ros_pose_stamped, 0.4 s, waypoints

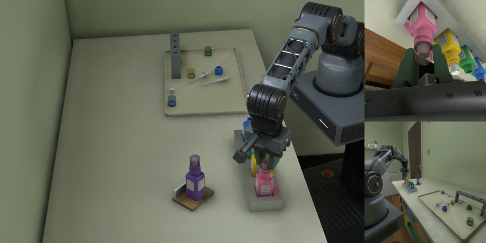R 503 361 132, -12 -10 -99, 59 -81 1, 25. Base. Camera 1086 1373 1082, -27 -76 -58, -93 36 -3
pose: {position: {x: 0.5033, y: 0.3614, z: 0.1316}, orientation: {x: 0.949, y: 0.306, z: -0.073, w: 0.028}}
gripper: {position: 0.0247}
base: {forward: 0.0000, left: 0.0000, turn_left: 0.000}

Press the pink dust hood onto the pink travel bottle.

pose: {position: {x: 0.5031, y: 0.3604, z: 0.1209}, orientation: {x: 0.949, y: 0.306, z: -0.071, w: 0.027}}
gripper: {position: 0.0005}
